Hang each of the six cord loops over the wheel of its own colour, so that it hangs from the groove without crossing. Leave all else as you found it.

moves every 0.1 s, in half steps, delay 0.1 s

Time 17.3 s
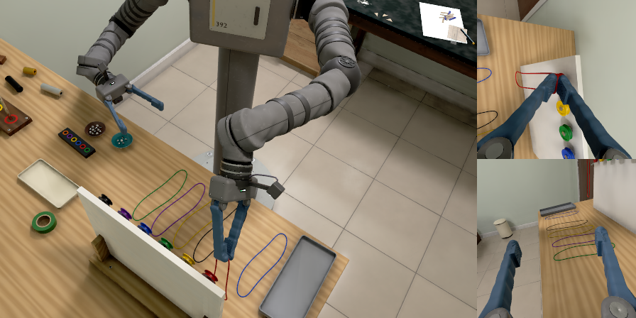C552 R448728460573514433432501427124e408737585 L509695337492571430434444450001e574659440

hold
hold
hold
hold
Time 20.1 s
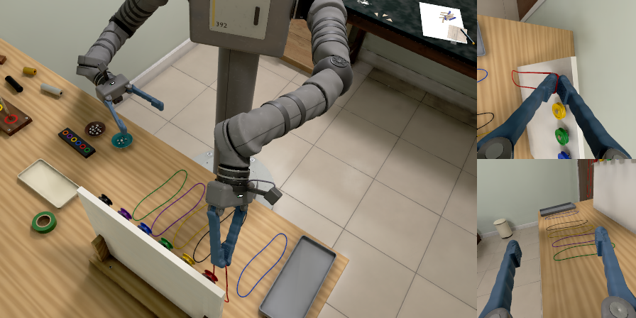C552 R448728460573514433432501427124e408737585 L508695334492571430434444450001e569659440

L484502474
L486500478
L486500490
L486500500
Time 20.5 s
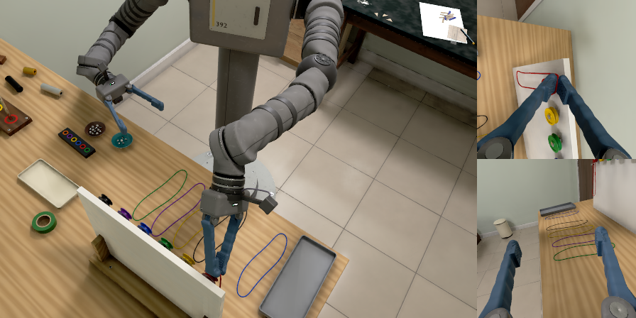C552 R448728460573514433432501427124e408737585 L505695329492572431434444450001e559659442

L486502508
L486506510
L486508510
L486508510
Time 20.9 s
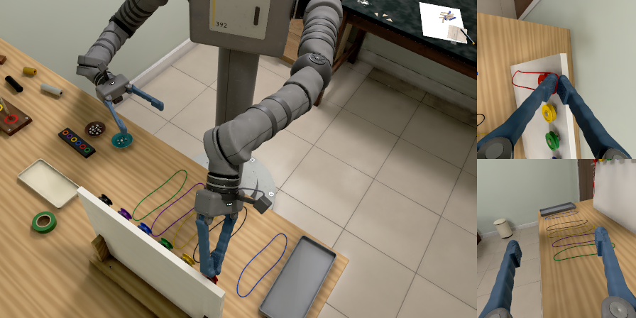C552 R448728460573514433432501427124e408737585 L503696330492571430434444450001e557659442

L486506510
L486504510
L486506510
L486508510
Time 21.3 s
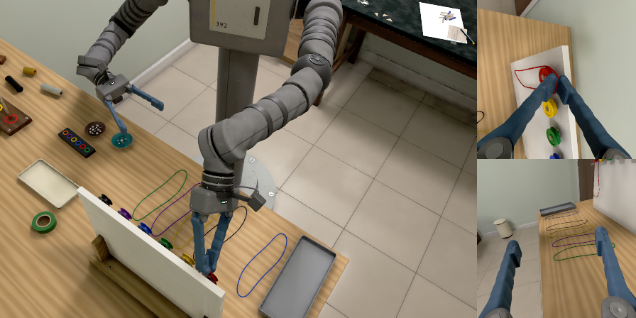C552 R448728460573514433432501427124e408737585 L500697332492571430434444450001e557660442

L490506506
hold
hold
hold
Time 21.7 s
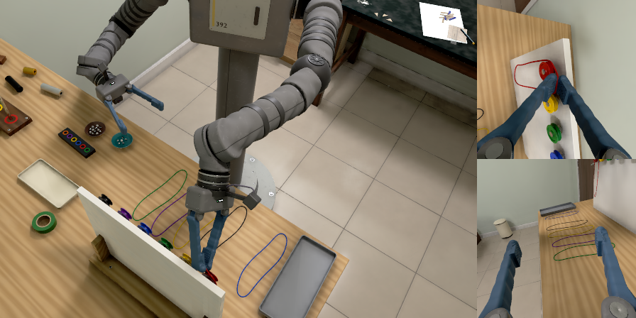C552 R448728460573514433432501427124e408737585 L498698333492571430434444450001e557660442

hold
hold
hold
hold
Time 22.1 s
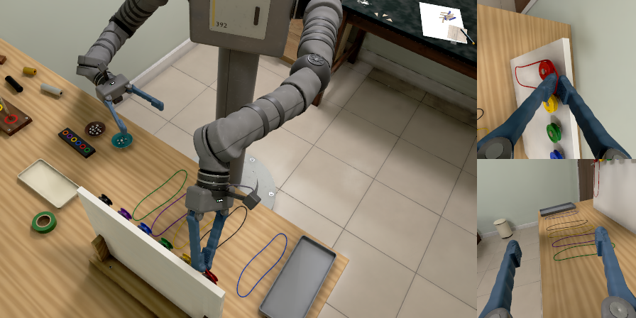C552 R448728460573514433432501427124e408737585 L498698333492571430434444450001e557660442

hold
hold
hold
hold
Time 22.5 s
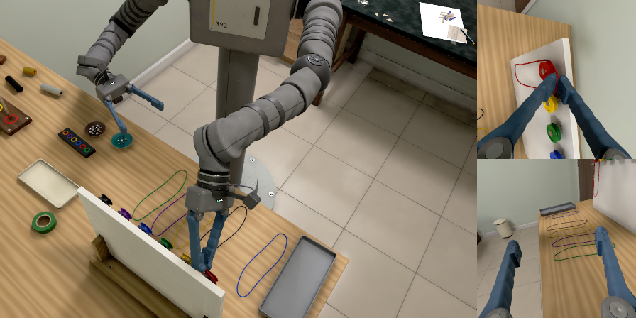C552 R448728460573514433432501427124e408737585 L498698333492571430434444450001e557660442

hold
hold
hold
hold
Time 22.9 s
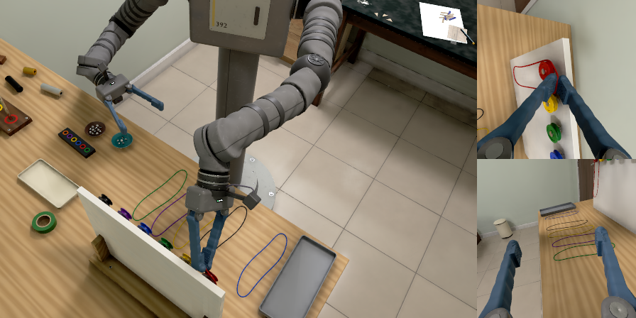C552 R448728460573514433432501427124e408737585 L498698333492571430434444450001e557660442

hold
hold
hold
hold
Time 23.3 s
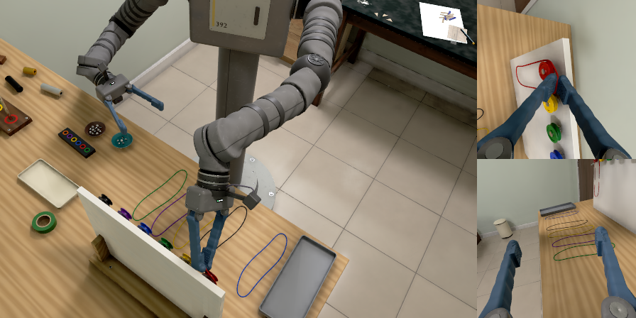C552 R448728460573514433432501427124e408737585 L498698333492571430434444450001e557660442

hold
hold
hold
hold
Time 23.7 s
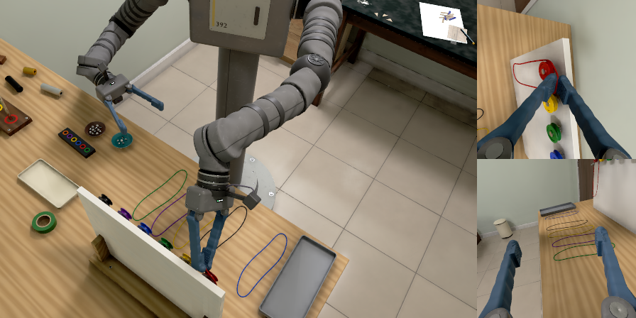C552 R448728460573514433432501427124e408737585 L498698333492571430434444450001e557660442

hold
hold
hold
hold
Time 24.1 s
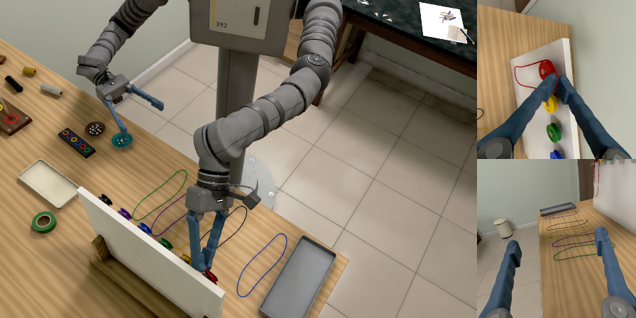C552 R448728460573514433432501427124e408737585 L498698333492571430434444450001e557660442

hold
hold
hold
hold
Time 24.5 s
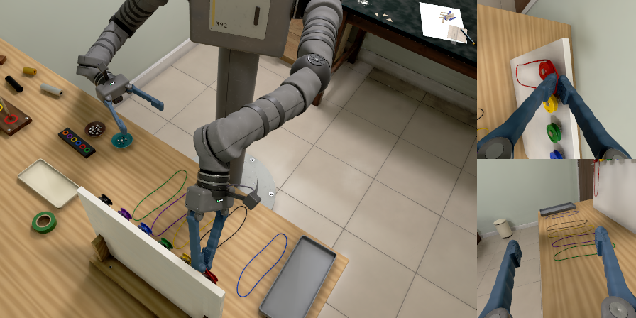C552 R448728460573514433432501427124e408737585 L498698333492571430434444450001e557660442

hold
hold
hold
hold
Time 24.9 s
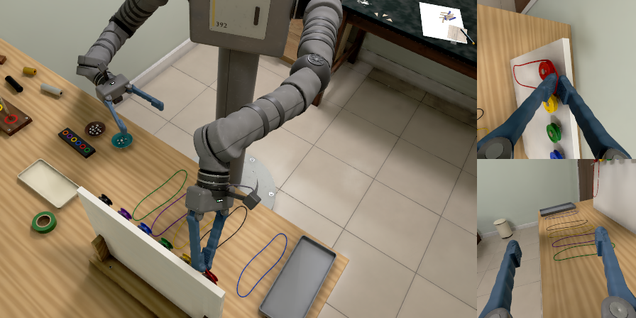C552 R448728460573514433432501427124e408737585 L498698333492571430434444450001e557660442

hold
hold
hold
hold
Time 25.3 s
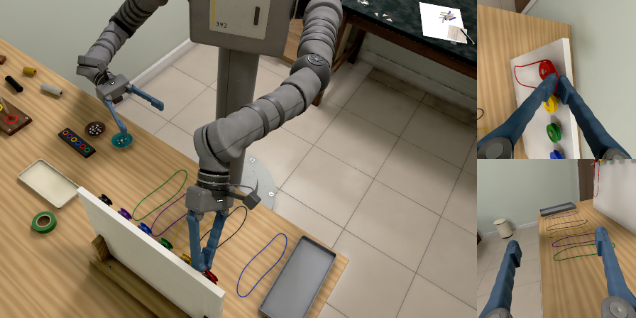C552 R448728460573514433432501427124e408737585 L498698333492571430434444450001e557660442

hold
hold
hold
hold
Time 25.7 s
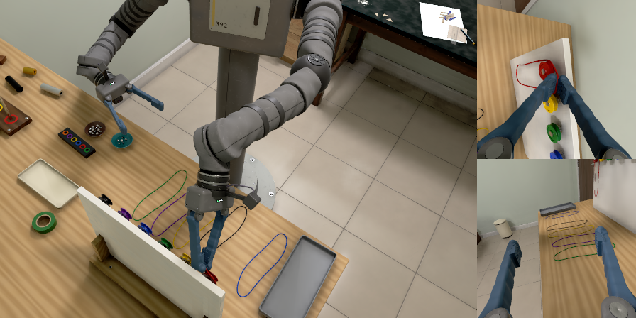C552 R448728460573514433432501427124e408737585 L498698333492571430434444450001e557660442

hold
hold
hold
hold
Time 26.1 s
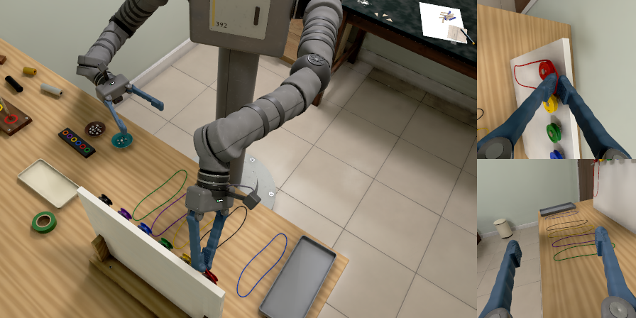C552 R448728460573514433432501427124e408737585 L498698333492571430434444450001e557660442

hold
hold
hold
hold
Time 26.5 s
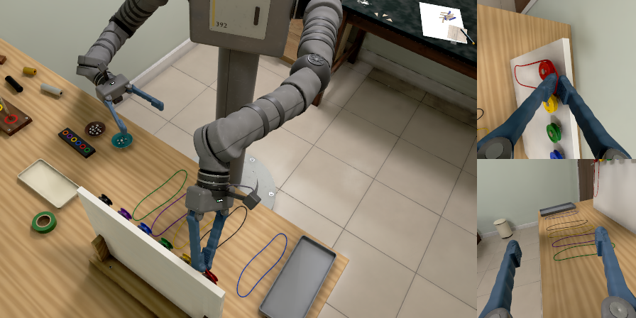C552 R448728460573514433432501427124e408737585 L498698333492571430434444450001e557660442

hold
hold
hold
hold
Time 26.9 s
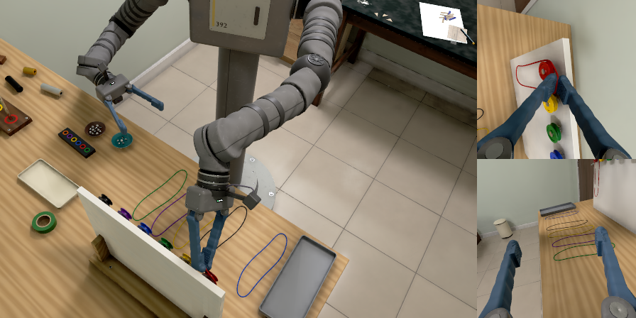C552 R448728460573514433432501427124e408737585 L498698333492571430434444450001e557660442

hold
hold
hold
hold
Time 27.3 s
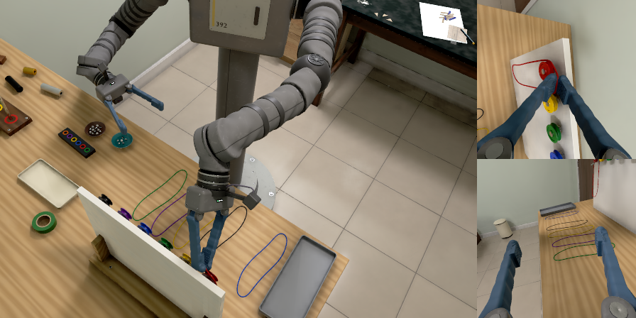C552 R448728460573514433432501427124e408737585 L498698333492571430434444450001e557660442

hold
hold
hold
hold
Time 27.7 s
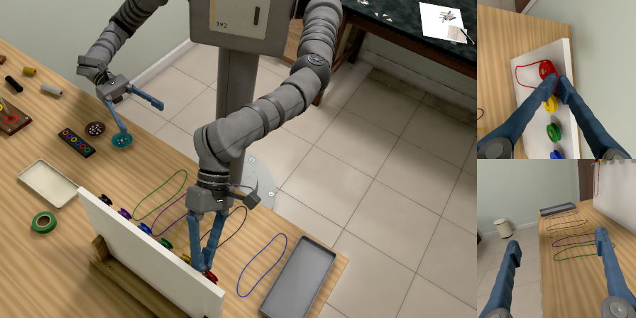C552 R448728460573514433432501427124e408737585 L498698333492571430434444450001e557660442

hold
hold
hold
hold
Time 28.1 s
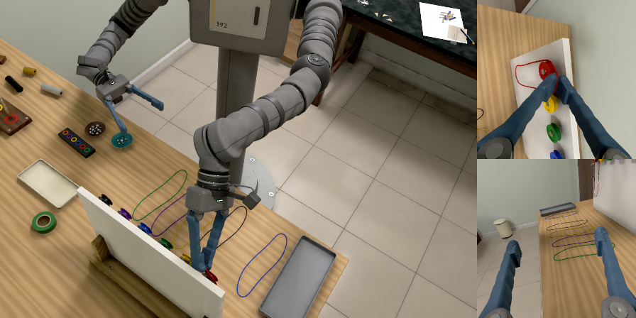C552 R448728460573514433432501427124e408737585 L498698333492571430434444450001e557660442

hold
hold
hold
hold
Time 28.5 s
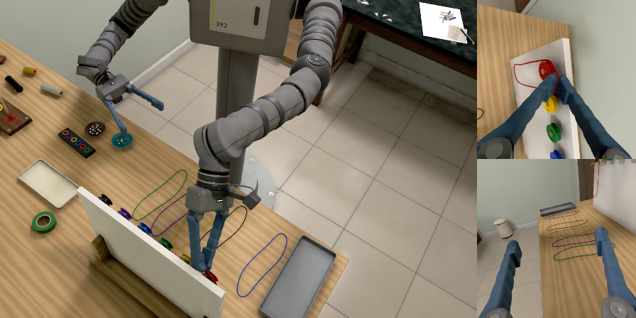C552 R448728460573514433432501427124e408737585 L498698333492571430434444450001e557660442

hold
hold
hold
hold
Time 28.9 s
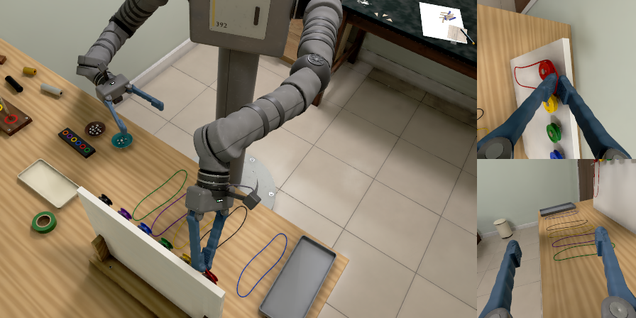C552 R448728460573514433432501427124e408737585 L498698333492571430434444450001e557660442

hold
hold
hold
hold
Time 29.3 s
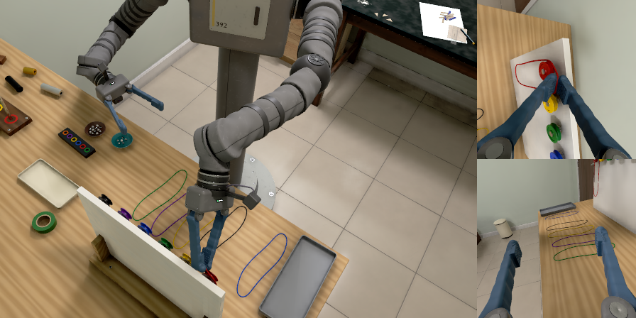C552 R448728460573514433432501427124e408737585 L498698333492571430434444450001e557660442

hold
hold
hold
hold
